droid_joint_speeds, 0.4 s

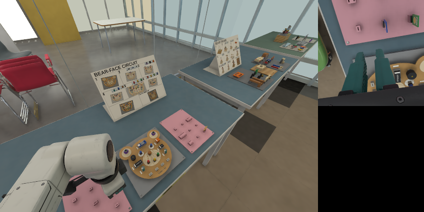R joints -80 82 103 108 -78 -80 60, 697 168 107, 0 0 -100, 100 1 0, 17. Torso joints 457. Base. Camera 507 143 584, 57 -47 -67, -63 -78 0

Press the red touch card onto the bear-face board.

[-0.34, 0.03, 0.03, -0.34, -0.09, 0.10, 0.70, 0.82, -0.001, 0.000, 0.000, 0.000]
